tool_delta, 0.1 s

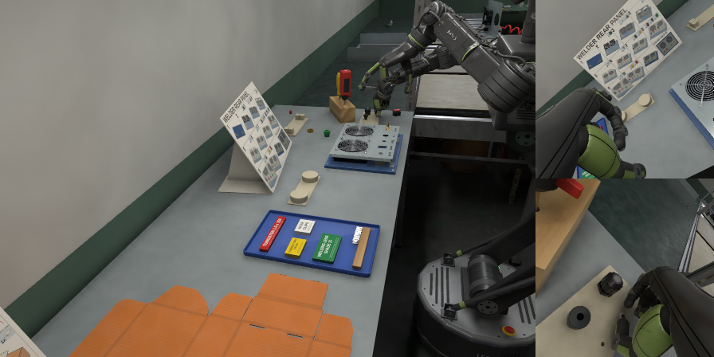R 459 677 1820, 0 100 4, 9 -4 100, 7, tips 17 31 106, 18 62 108, 6 43 74, -10 41 66, -21 39 59. L 338 361 1188, 1 100 0, 94 -1 -35, 61, tips 14 -6 125, 19 -31 88, 4 -132 119, -9 -33 68, -19 -34 62. Base. Camera 690, -3 47 88, 100 7 0

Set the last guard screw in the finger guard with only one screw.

R500500500500500500493t500505500i500495500m500500500l499500499 L500500500500500500501t500500500i500500500r500500499l501500501 B500500500
